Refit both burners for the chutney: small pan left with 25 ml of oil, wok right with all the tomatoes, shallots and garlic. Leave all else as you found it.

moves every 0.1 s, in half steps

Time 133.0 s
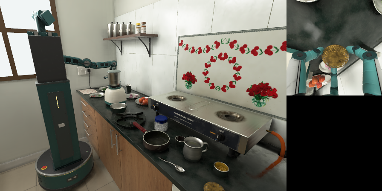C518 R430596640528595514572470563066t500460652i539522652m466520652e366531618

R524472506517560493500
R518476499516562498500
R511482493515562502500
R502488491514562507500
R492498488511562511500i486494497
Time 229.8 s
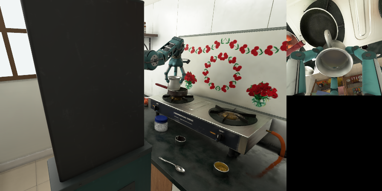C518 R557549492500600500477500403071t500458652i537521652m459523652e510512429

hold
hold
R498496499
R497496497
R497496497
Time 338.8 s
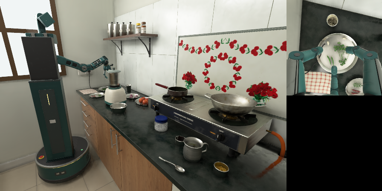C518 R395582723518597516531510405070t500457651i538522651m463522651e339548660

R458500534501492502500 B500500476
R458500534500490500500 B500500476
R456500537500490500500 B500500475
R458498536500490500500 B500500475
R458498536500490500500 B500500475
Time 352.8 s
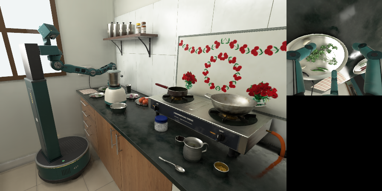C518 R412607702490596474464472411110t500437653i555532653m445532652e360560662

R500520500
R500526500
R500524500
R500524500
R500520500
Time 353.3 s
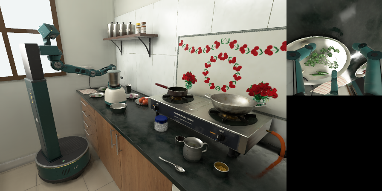C518 R412613702490596474464472411110t500437653i555532653m445532652e360562661

R500518500
R499514502
R496508509
R495502520
R492502525
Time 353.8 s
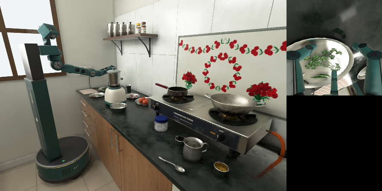C518 R411616704490596474464473411109t500438653i555532653m445532652e359561662

R490502525t500498499
R490502523
R488500524
R487500522t500498500
R487500522t500498500
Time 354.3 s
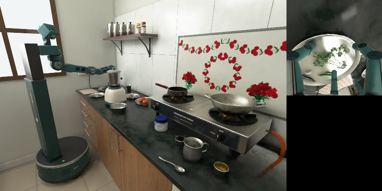C518 R408616711490596474464472411110t500437652i555532653m445532652e358556666

R485500521
R485500521
R484502519
R482502517t500499501
R480502518t500500501
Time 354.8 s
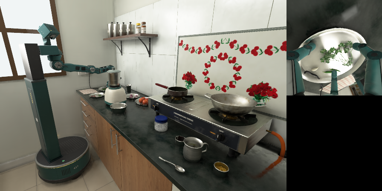C518 R404616716490596474464473411111t500436652i555532653m445532652e356554669

R479500516
R479502514
R478502512
R480502510
R486500508
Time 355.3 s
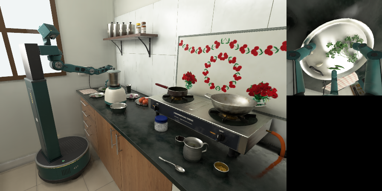C518 R399615720490596475464473411110t500436653i555532653m445532652e353558671

R493484504
R498468501t500500499
R495460505
R487464514
R482474519
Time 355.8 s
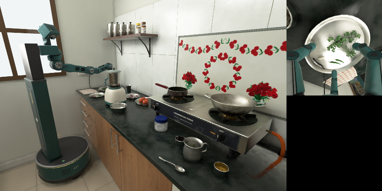C518 R397608722490596474464473411110t500436652i555532653m445532652e352556672

R484486517
R489494511
R494496508
R497498505
R499498502
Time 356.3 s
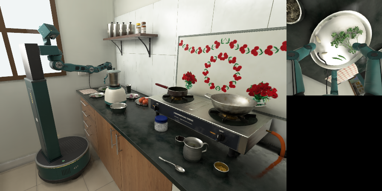C518 R394606725490596474464472411110t500436652i555532653m445532652e351554674

hold
hold
hold
R504516501506500498500
R510532499510500497500
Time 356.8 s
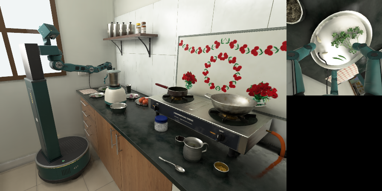C518 R394607725491597476464474410110t500436652i555532653m445532652e351555674

R508538500508500498500
R504530501
R502524499
R499518498t500500501
R499518496
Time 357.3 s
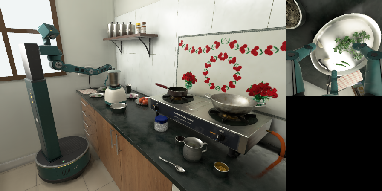C518 R396613726492598481463479409109t500438652i555532653m445532652e351560672

hold
R495516489t500498501
R490516480t500497501
R489516474
R488516472
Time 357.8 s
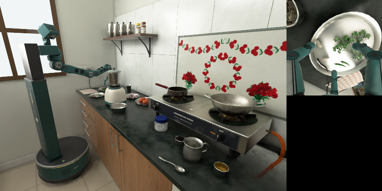C518 R395613724493598483463481409113t500433652i555532653m445532652e349567670

R488516472
R487518475t500506501
R487516475t500509501
R487516475t500511501
R490516480t500512501
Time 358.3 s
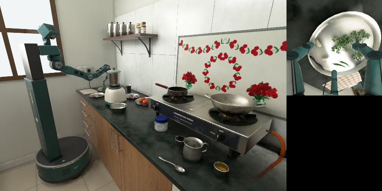C518 R393613719494598483463482409113t500432652i555532653m445532652e348574667

R493516483t500511501
R494516487t500511501
Rt500511501
Rt500510501
Rt500509501
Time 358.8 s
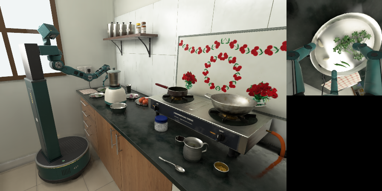C518 R392613718493598483463482409110t500437652i555532653m445532652e348575666

hold
hold
hold
R499496496493496504500t500505500i496498500m505497500
R501478502495492504500t500509500i491495500m510494500
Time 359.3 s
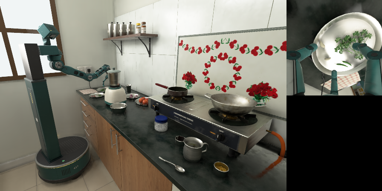C518 R392613717493598481465480409106t500442653i554531653m446531652e348575666

R503472510502480501500t500509500i490494500m511494500
R502478514506470500500i490494500m511494500
R504490514508466500500t500503500i490494499m510494497
R506496515511466501500t500503500i490494495m510494493
R506500515513466501500t500508495i490494490m510494489
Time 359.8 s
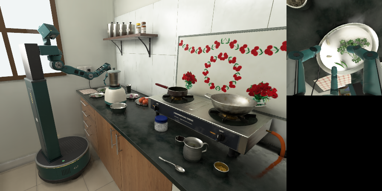C518 R393608721497599486489485402075t500451653i539522651m463522650e350571667

R506500515513464501500t500512490i489494486m511494487
R504498515513464501500t500511488i490494488m510494490
R504498515510466499500t500512488i490495493m510494495
R504500514510470499500t500510492i491495497m508495498
R503500512508474500500t500507496i495497499m505497499
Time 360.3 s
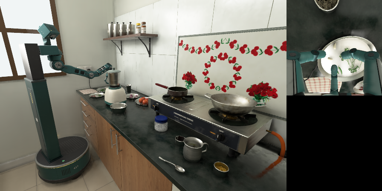C518 R394608725500600495521495402039t500469637i523513637m478513637e353568666

R504500507506480500500t500505499i496498500m503498500
R502498506506486500500t500504500
R501500504504490501500t500504500
R501500502502492501500t500499502
Rt500503500
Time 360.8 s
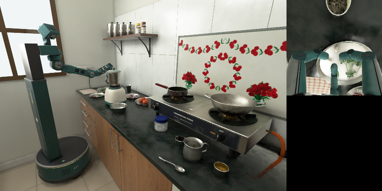C518 R395608727500600500534500406030t500475637i520511637m481511637e354565666

hold
Rt500503499
hold
Rt500497500i502501500m497502500
R497502503501506504500t500491500i507504500m492504500
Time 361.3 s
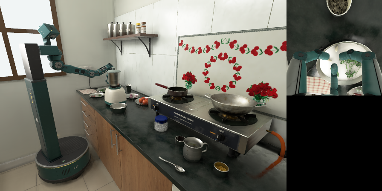C518 R395608727500600500534500406029t500477636i520511637m480511637e354565666

R493502506503512510500t500488504i512507506m488507506
R489502507507518517500t500486511i514508512m487508512
R488502509508524521500t500484515i513507513m487507513
R484506511508526523500t500483511i516509510m484509510
R484506511508526521500t500482505i517510505m483510505
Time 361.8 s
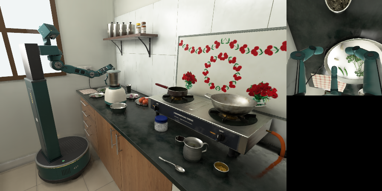C518 R392609729485599507516509402073t500455651i538522650m462522650e355566665

R488510508507522517500t500482501i516510502m484509502
R489514507506516513500t500487500
R495522504503510510500m494503500
R498526501
R500524500
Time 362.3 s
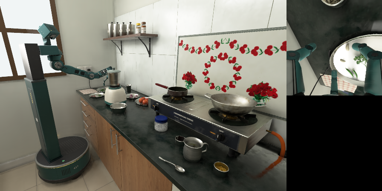C518 R389613731476596513502514401109t500437652i554531652m446531652e355570663

R498518501
R494508508
R489502513
R485502514
R482500511
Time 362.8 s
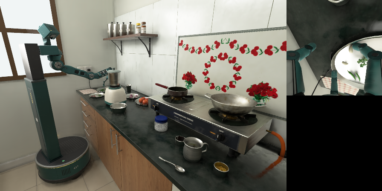C518 R387616733476596512502513401110t500437652i555532652m445532652e353570664

R481500505
R481502499
R482502495
R483500490i499500501
R484500488
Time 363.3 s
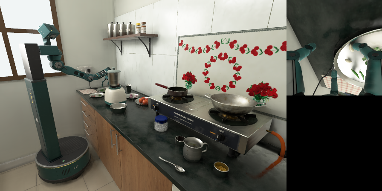C518 R382616732476596513502514401110t500437652i555532652m445532652e350576663

R486500485
R488502487
R491502490
R494502493
hold
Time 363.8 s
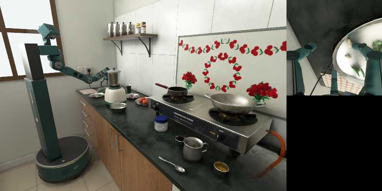C518 R380615730476596513502514401110t500437652i554531653m445532652e348581661

R500502500
Ri501500499
R502498499t500503500i499499499m503499500
R504482501500498500500t500508500i494496500m507496500
R506464500501494498500t500512500i489494500m511494500
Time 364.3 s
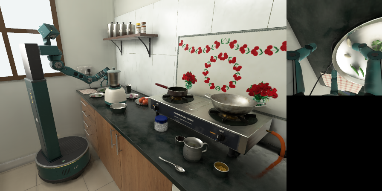C518 R380614729476596512503513401105t500440652i553531652m448530652e349580661

R511466493500484494500i489494500m511494500
R515478486497474488500t500506500i490494500m510494500
R516490483496470486500t500504500i490494495m510494495
R516496481498468486500t500504500i490494491m510494491
R515498479498468486500t500509496i490494488m510494487
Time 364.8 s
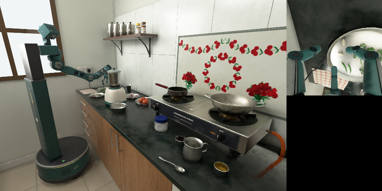C518 R384609726484598506526511404071t500451652i536521648m464521648e352575662

R516496481496470486500t500512490i489494488m510494488
R516496481496470486500t500511488i490494492m510494492
R516498481496470486500t500512488i491495496m509495497
R514498484497474488500t500510493m505497499
R511498487497478490500t500508496i495497500m504497500
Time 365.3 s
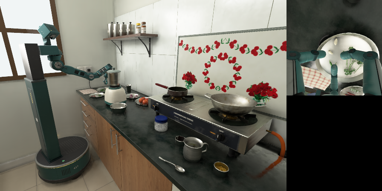C518 R388608721495600501552503415038t500469638i522513636m478513637e354571663

R508498490500484494500t500505499
R504500493499488496500t500506499
R503500495499492496500t500500499i497498499m503498499
R501500498499494496500t500500498i495497497m505497497
R501500498t500499500i500500499m501500500
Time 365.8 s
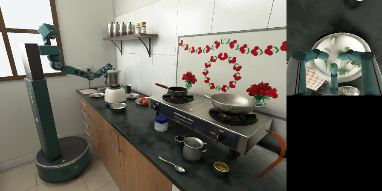C518 R390608719500600500561500421028t500474636i517510636m482510636e354571663

Rt500503500i499499499m502499499
Rt500503501i503502501m497502501
Rm498501501
R498500501t500498500i505503501m495503501
R490500509499506504500t500492501i509505501m492505501
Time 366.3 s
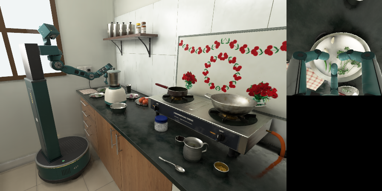C518 R390608719500600500561500421028t500477636i519511636m481511636e354571663

R478502518501512510500t500488504i512507506m488507506
R466504528500520515500t500486510i515509513m485509513
R458506534501526518500t500485515i516509515m484509515
R452504538501526520500t500484511i513508509m487508509
R454506537501526518500t500483506i515509505m485509504
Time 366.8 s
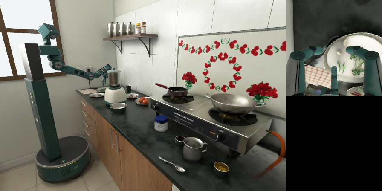C518 R380609726486599501545507411075t500456651i540523651m460523651e351572665

R465510530500522515500t500483501i515509501m485509501
R473516522501516512500t500488500i512507501
R484524511t500492500
R495528504501504502500
R500522500
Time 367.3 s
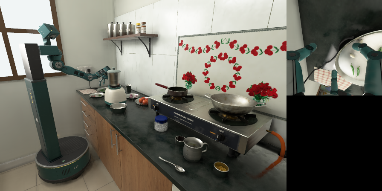C518 R374614731478597504533511406109t500438652i555532652m446531652e348575666

R502514499t500499500
R506508500
R511502503
R514500505
R516498504
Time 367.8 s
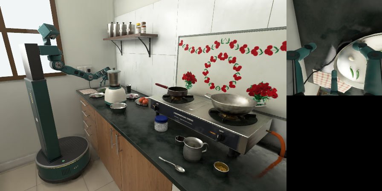C518 R376616732478597504533511406110t500437653i555532652m445532652e349573666

R515500500
R512500497
R509500494
R503498489
R498500486
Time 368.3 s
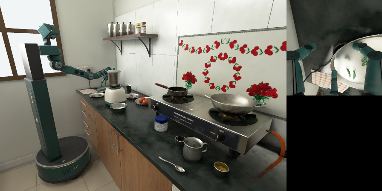C518 R378616731478597504533511406110t500437653i555532652m445532652e351572666

R496500485
R494500485
R494500485
R494500485
R494500487
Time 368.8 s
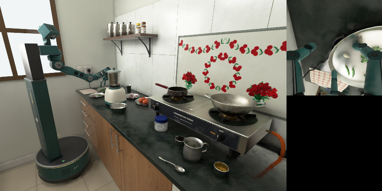C518 R377616727478598504533511406110t500437653i555532652m445532652e349577663

R495500491
hold
R498500499
hold
hold
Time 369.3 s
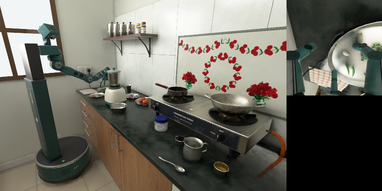C518 R376616725478597504533511406110t500437653i555532652m445532652e349579662

hold
R504480501t500506500i495497500m505497500
R511464501499498498500t500512500i490494500m510494500
R530464490499494488500i490494500m511494500
R548476479498490478500t500508500i490494500m511494500
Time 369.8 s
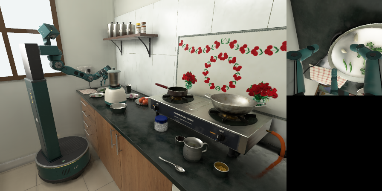C518 R379611725482598503535509407092t500447653i547527652m453527652e351576663

R549484476498488476500t500504500i490494498m511494497
R542492478497490480500t500503500i490494494m511494493
R533496483498494486500t500506500i490494490m510494489
R524498489499496490500t500511493i489494486m511494487
R515498494498496492500t500512490i490494490m510494491
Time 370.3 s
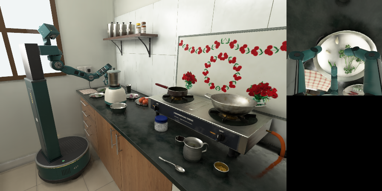C518 R390608719498600501543502410060t500456651i531518643m470517642e353574662

R509498495t500511487i490494494m509495495
Rt500512489i491495498m508496498
Ri495497499
R500502500t500507497i497498499
Rt500504500
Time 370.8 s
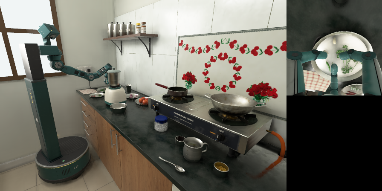C518 R392608719499600500544500410033t500472636i520512637m480511636e353573662

Rt500504500
Rt500502501
Rt500495501i500500501m500500501
Rt500488507i506503507m494504507
Rt500473514i522513516m478513516
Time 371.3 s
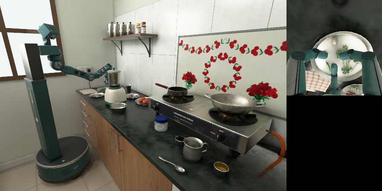C518 R392608719499600500544500410035t500470639i521512638m480512638e353573662

Rt500462516i538522517m462522517
Rt500458509i545526509m455526509
Ri531518502m469518502
Rt500484499m484509498
Rt500491498i507504498m492504498
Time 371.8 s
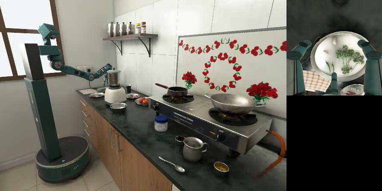C518 R392608719499600500544500410142t500421654i569540654m432540654e353573662

Rt500495499
Rt500498500i503502499
Rt500499500
Rt500503500i499499500m501499500
R501500502499498498500t500511500i493496500m506496500
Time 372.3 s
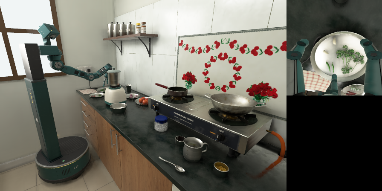C518 R392608719499600500544500410148t500417653i573542653m428542653e353573662

R503502503499496498500t500512500i490494500m510494500
R503502503500496500500t500510500i491495500m510495500
R503504503500496500500t500506499i491495499m509495499
R503504503500496500500t500504500i491495500m509495500
R504502505502494499500t500504500i490494500m510494500
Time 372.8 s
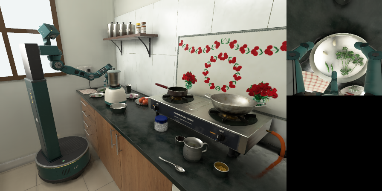C518 R392609720500600499547499412118t500432653i558533652m442534652e354572662

R504502505502494499500t500506500i490494500m510494500
R504504505500494500500t500507500i490494500m510494500
R504506505500494500500t500508500i490494500m510494500
R504506507500492500500t500508500i490494500m510494500
R506506507500492500500t500508500i490494500m510494500
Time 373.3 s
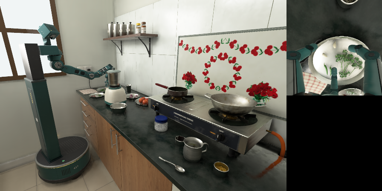C518 R393610721500600500552500415089t500442653i543525653m457525653e355569663

R506506507500492500500t500508500i490494500m510494500
R506508507500492500500t500508500i490494500m510494500
R506506509500492500500t500510500i489494500m511494500
R504516507500490500500t500512500i489494500m511494500
R505528509500490500500t500512500i489494500m511494500
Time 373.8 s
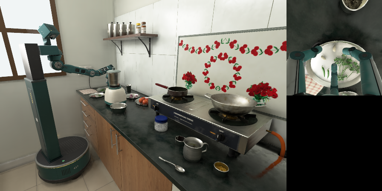C518 R395613723500600500559500419057t500456653i528516653m472516653e357562665

R504534505500494500500t500512500i490494500m510494500
R502528501t500513500i495497500m505497500
R503530497t500512500i496498500m504498500
R505532495t500512500
R506534492t500502499i497498499m503498499
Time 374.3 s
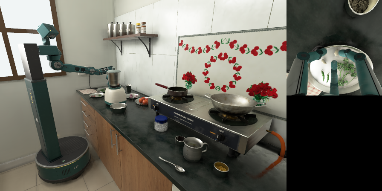C518 R394616725499600503562503422034t500469653i519511653m481511653e358558666

R508536490t500505498i493496497m507496497
Rt500508497i489494495m511494495
Rt500511497i489493494m511493494
Rt500510498
Ri496498498m504498498
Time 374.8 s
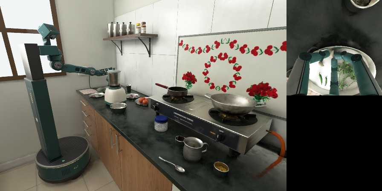C518 R396621724499600501561501421009t500479649i508504647m492504647e358559665

R498496501t500494503i511506505m489506505
Rt500497504
R498496501t500499503
R499498502t500502501
Rt500502499i497499499m503499499
